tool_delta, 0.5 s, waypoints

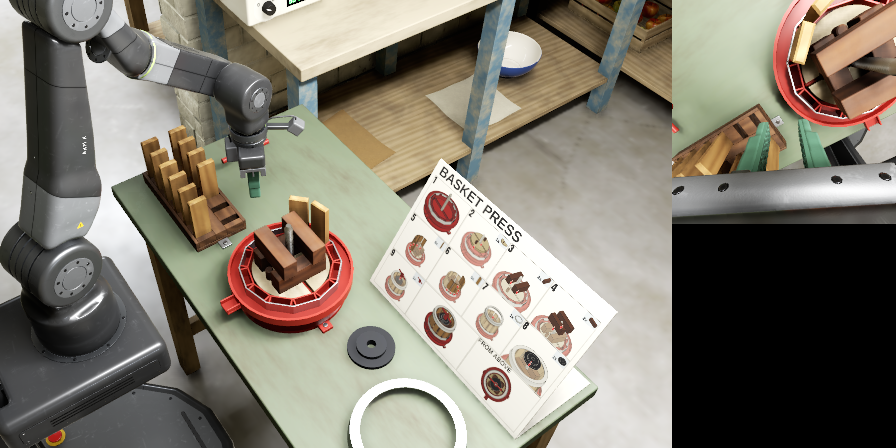R -146 1017 1003, 0 100 0, 15 0 -99, 30. Base. Camera 1210, 1 75 66, 100 -1 0

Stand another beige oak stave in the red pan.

R383464531500500448499 B500500500
